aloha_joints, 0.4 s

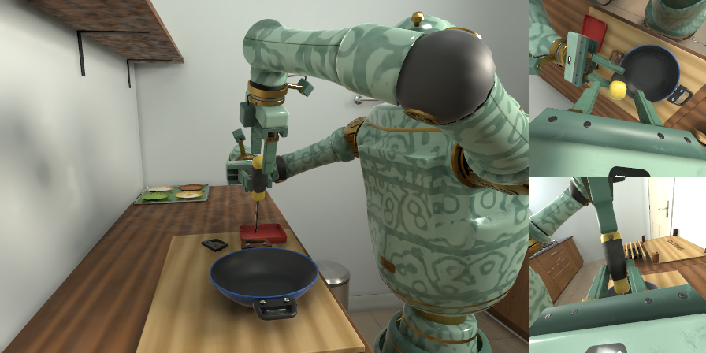R joints 71 43 -59 114 -61 40 -65, 476 3 233, 0 100 -7, 100 0 -1, 32. L joints 127 31 -87 100 -87 93 -130, 476 36 290, 0 -42 -91, -12 90 -41, 62. Torso joints 222. Base. Camera 621 698 384, -22 -96 -19, -97 22 -1
[2.216, 0.548, -1.522, 1.742, -1.515, 1.620, -2.263, 0.56, 1.234, 0.755, -1.028, 1.982, -1.064, 0.695, -1.137, 0.29, 0.222, 0.000, 0.000, 0.000]

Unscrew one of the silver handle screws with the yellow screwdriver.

[2.156, 0.528, -1.538, 1.785, -1.557, 1.540, -2.204, 0.56, 1.234, 0.755, -1.028, 1.982, -1.064, 0.694, -1.137, 0.20, 0.222, 0.000, 0.000, 0.001]
